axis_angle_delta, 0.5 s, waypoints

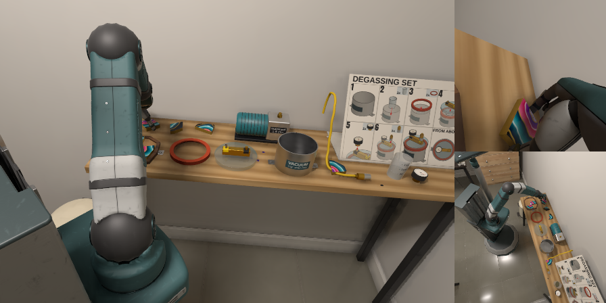R 441 504 17, 31 -7 -95, 24 97 0, 37, tips 15 11 125, 15 83 126, 6 44 70. Camera -74 -358 610, 61 53 -59, 69 -73 6

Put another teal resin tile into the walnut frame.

position: 0.3 0.0 0.0; rotation: 0.27 0.54 -0.79 33.8; gripper: 3.6; thumb: 0.0 0.1 0.0; index: 0.0 0.0 0.0; middle: 0.0 0.0 0.1
